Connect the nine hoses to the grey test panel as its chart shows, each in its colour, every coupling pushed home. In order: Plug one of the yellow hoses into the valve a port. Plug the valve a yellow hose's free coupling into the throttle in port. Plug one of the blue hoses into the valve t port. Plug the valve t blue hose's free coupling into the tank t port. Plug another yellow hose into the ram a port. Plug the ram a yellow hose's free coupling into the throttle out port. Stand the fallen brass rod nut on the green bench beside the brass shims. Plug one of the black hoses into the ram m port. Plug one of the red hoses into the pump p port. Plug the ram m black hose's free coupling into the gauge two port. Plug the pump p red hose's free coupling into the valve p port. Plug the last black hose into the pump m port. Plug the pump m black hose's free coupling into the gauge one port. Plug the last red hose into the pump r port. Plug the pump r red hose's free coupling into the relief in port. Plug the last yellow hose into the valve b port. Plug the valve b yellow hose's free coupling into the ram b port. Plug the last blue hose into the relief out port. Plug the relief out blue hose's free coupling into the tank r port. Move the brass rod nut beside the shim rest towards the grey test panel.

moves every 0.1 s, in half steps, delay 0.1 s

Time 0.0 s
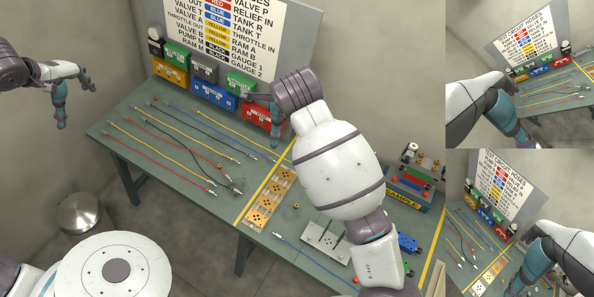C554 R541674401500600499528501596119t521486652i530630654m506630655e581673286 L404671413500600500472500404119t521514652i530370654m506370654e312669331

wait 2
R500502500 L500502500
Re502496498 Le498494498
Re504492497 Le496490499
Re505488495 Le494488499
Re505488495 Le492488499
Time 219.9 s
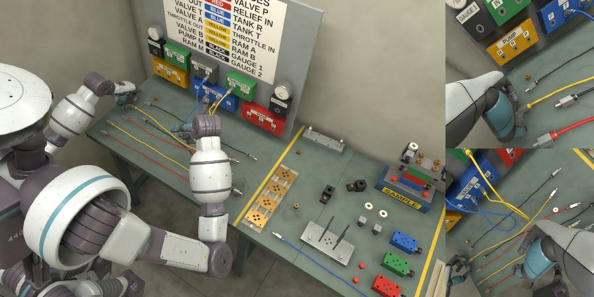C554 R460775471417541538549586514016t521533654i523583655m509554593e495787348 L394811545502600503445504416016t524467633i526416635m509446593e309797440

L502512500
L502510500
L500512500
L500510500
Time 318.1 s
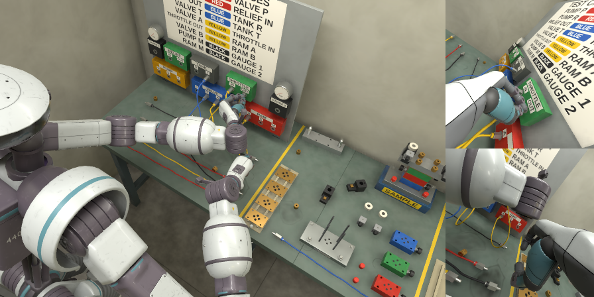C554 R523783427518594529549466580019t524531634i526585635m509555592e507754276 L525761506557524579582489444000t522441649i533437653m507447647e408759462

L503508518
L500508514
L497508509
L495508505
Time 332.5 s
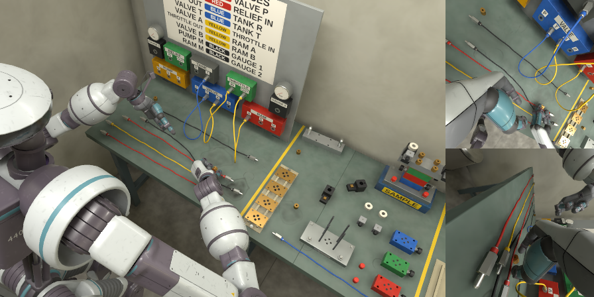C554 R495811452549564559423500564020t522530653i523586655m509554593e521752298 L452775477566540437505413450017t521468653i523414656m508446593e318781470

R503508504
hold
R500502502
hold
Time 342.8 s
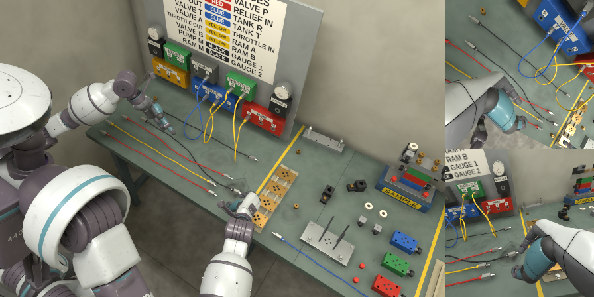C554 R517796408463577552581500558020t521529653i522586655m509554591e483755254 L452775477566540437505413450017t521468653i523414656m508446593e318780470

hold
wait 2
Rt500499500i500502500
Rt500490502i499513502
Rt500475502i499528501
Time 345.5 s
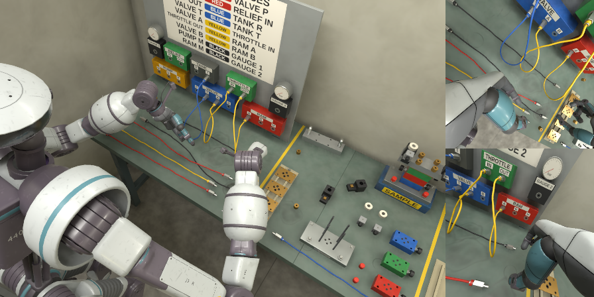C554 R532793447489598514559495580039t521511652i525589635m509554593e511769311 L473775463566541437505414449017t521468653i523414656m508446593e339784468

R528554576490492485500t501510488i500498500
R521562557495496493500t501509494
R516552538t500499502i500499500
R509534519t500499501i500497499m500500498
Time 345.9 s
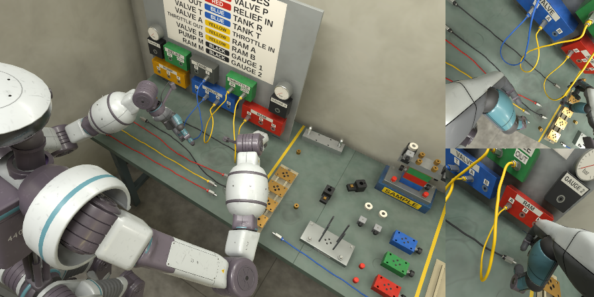C554 R539803466502600502551497586021t524527634i525584635m509554593e513771330 L473775463566541437505414449017t521468653i523414656m508446593e338784468

R503516506t500497499i500500501m499500500
Rt501503498i500501500
Rt501506498i500501500
Rt500505500
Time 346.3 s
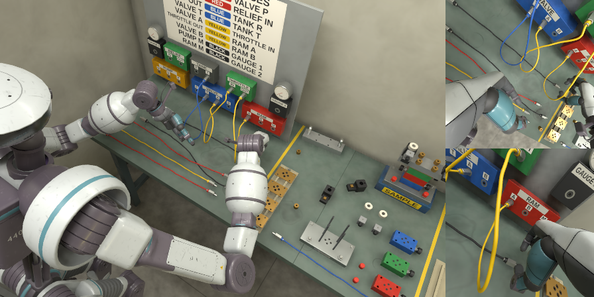C554 R540807468502600503551497586022t524526634i526583635m508554592e511773333 L473775463566541437505414449017t521468653i523414656m508446593e338784468

R498510498500496500500t500501500i500498500
R495524495502492500500t500503499i501496499m501500498
R495534495502490500500t500502500i500501500m500501500
R497536496i500502500
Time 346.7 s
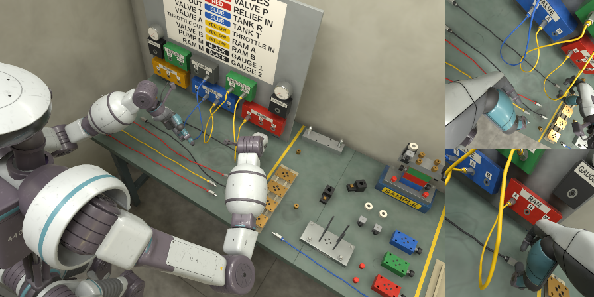C554 R540809468502600503549496587016t524531633i526582635m508554592e511773331 L472775463566541437505414449017t521468653i523414656m508446593e338784468

R498534500500496502500
R498534500m500500501
R500524500500500500500
hold
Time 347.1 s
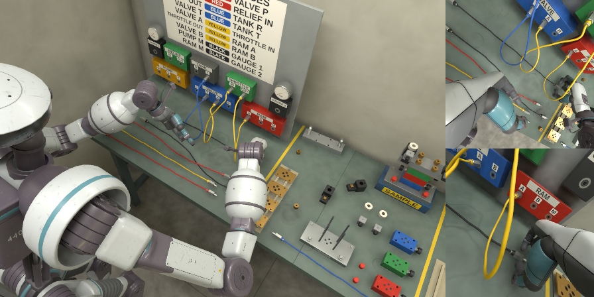C554 R539816468501600504546496589016t524533633i526584635m508555592e510774330 L473775463566541437505414449017t521468653i523414656m508446593e338784468

R500504500
hold
hold
Rt500503500i500497500
Rt500504500i500496500
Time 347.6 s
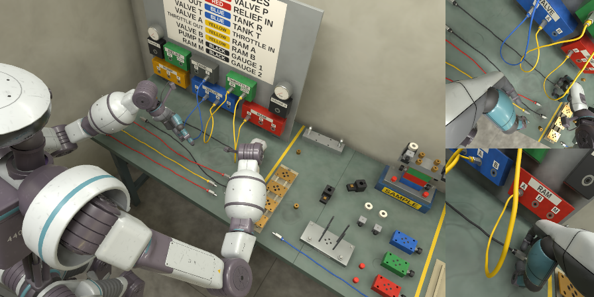C554 R539818468501600504546496589015t524533633i526584635m508555593e509775330 L472775462566541437505414449017t521468653i523414656m508446593e338784468

Ri500496500
Rt500503501i500496501
Ri500496501
Ri501495500
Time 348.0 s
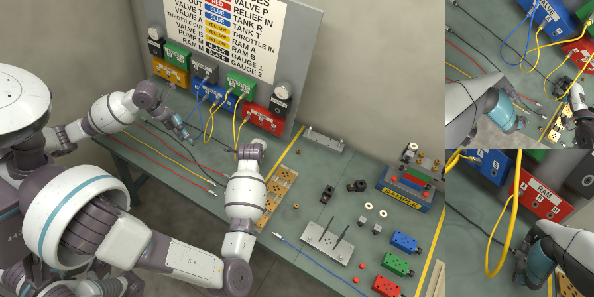C554 R539818468501600504546496589009t524537633i526579635m508555593e509775330 L472775463566541437505414449017t521468653i523414656m508446593e338784468

Rt500502500i501495500
Rt500502500i501495500
Rt500499500i499500500
Rt500502498i500497498m500500498
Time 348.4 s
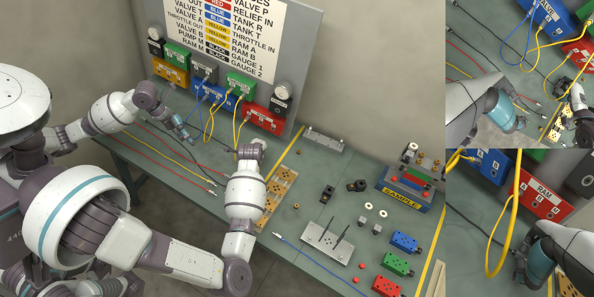C554 R539818468501600504546496589005t524539633i527574635m508555593e509775330 L472775462566541437505414449017t521468653i523414656m508446593e338784468

Rt501506497i501494496m500499496
Rt501509497i501491496
Rm500500496
Rt501510497i501492497m500500496
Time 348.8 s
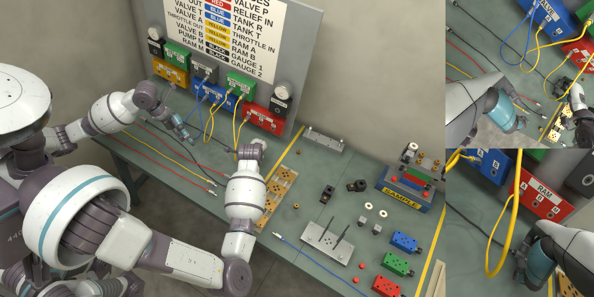C554 R539818468501600504546496589003t524540632i527573634m508554589e509775330 L472775463566541437505414449017t521468653i523414656m508446593e338784468

Ri501491497m500500496
Rm500500496
Ri502491496m501500496
hold
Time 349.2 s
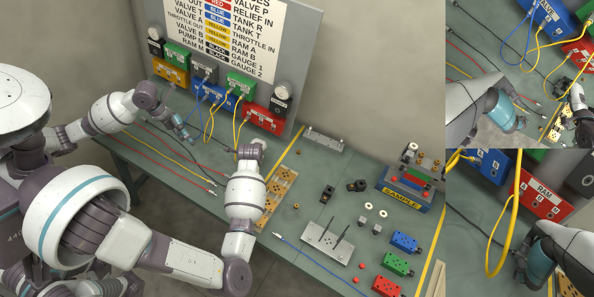C554 R539818468502600504546496589003t524540632i527572635m508554584e509775330 L472775463566541437505414449017t521468653i523414656m508446593e338784468

Rm500500496
hold
R500494500
R500480500m500502499
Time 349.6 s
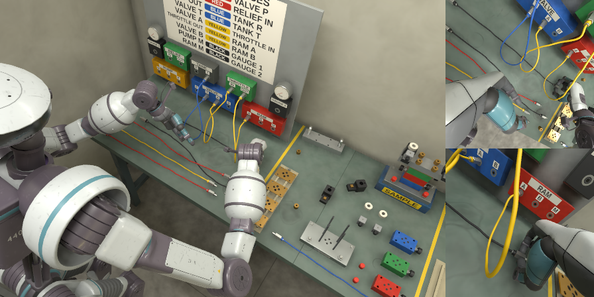C554 R539818468502600504546496589003t524540632i528572635m509554580e509775330 L472775463566541437505414449017t521468653i523414656m508446593e338784468

R500462498 L500500500
R497450496t502509497i501490496
R487454482
R471470458504496499500
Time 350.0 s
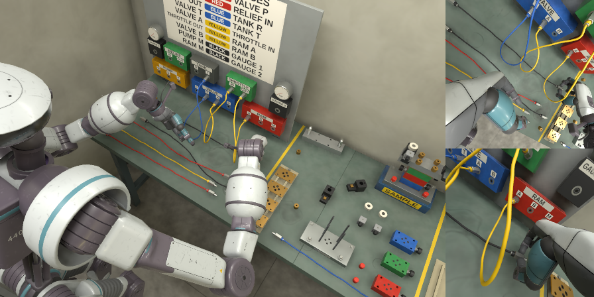C554 R539809467502600504546496589002t524541632i527571635m509556579e511773330 L473775463566541437505414449017t521468653i523414656m508446593e338784468

R458488438506496499500
R452496431506496499500
R450500431506494499500
R451502433506494499500
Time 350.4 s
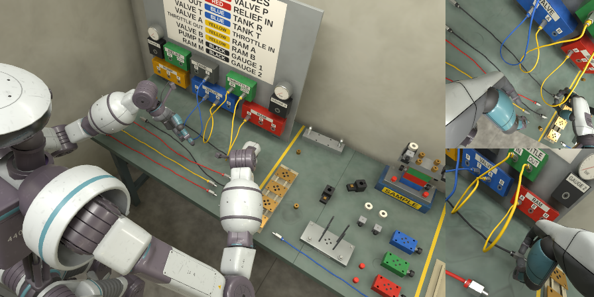C554 R530806454503600508543491590002t524541633i527571636m509556579e510772315 L472775462566541437505414449017t521468653i523414656m508446593e338784468

R451502433504494499500e490478414
R450502431504494499500e490472414
R449496433508494499500e484472415
R442492439510492498500e481472418
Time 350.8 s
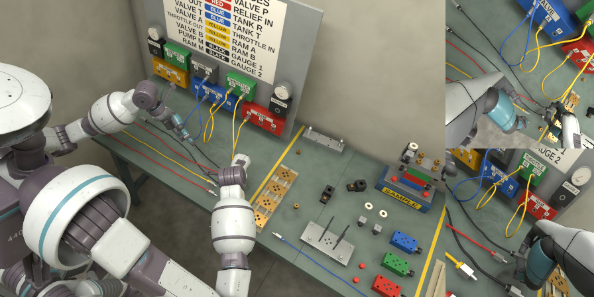C554 R519806439504599513539487591002t524541633i527571636m509556579e507768297 L472775463566541437505414450017t521468653i523414656m508446593e338784468

R436480454512490496500e480474428
R435468472515486495500e481478442
R436458492519484495500e483484458
R441452510521482495500e490494477
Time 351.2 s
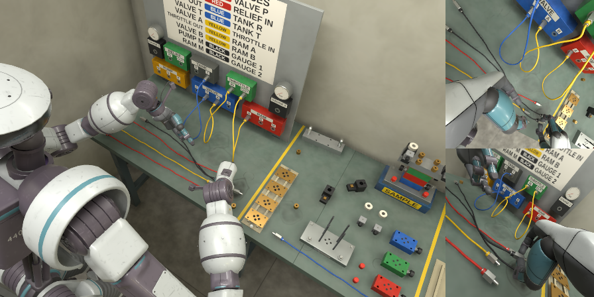C554 R506801431506597524531476592002t524541633i527571636m509556579e503762281 L472775462566541437505414449017t521468653i523414656m508446593e338784468

R452450526521482495500e495502495 L507504495
R461456535521482495500 L521512482
R472458541521482495500 L538516470
R485470543521482495500 L550528458
